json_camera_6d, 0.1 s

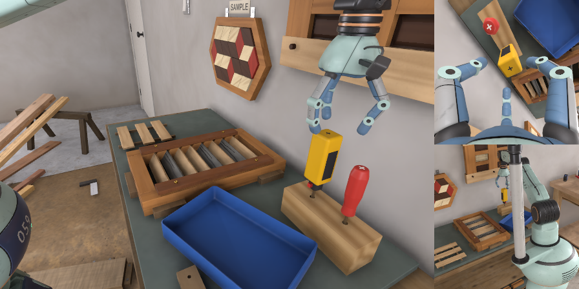R 220 -43 459, 0 89 46, -83 -26 49, 76, tips 0 -46 146, 40 23 147, -40 23 146. Base. Camera 1207, 0 -88 -47
{"arm": {"position": [0.220, -0.043, 0.459], "rotation": [-0.559, 0.383, -0.735, -0.829, -0.263, 0.494], "gripper": 0.076, "thumb": [0.000, -0.046, 0.146], "index": [0.040, 0.023, 0.147], "middle": [-0.040, 0.023, 0.146]}, "base": [0.000, 0.000, 0.000]}

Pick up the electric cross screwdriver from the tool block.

{"arm": {"position": [0.216, -0.026, 0.469], "rotation": [-0.559, 0.389, -0.732, -0.829, -0.259, 0.496], "gripper": 0.076, "thumb": [0.000, -0.046, 0.146], "index": [0.040, 0.023, 0.147], "middle": [-0.040, 0.023, 0.146]}, "base": [0.000, 0.000, 0.000]}
